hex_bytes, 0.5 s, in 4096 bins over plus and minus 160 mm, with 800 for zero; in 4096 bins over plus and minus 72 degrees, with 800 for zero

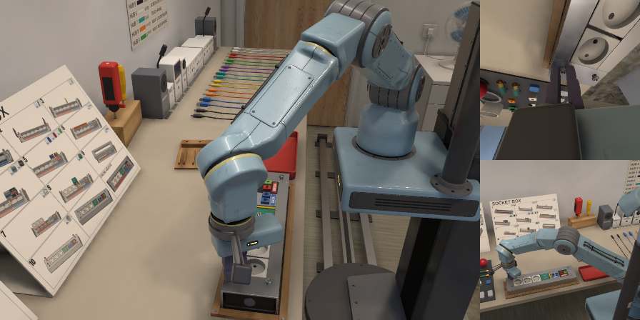R -9 492 497, 0 100 -1, 93 0 37, 9. Base. Camera 1405, 0 50 87, 100 -1 0

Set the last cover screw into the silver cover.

80A7E07ED800800800AA9800800800
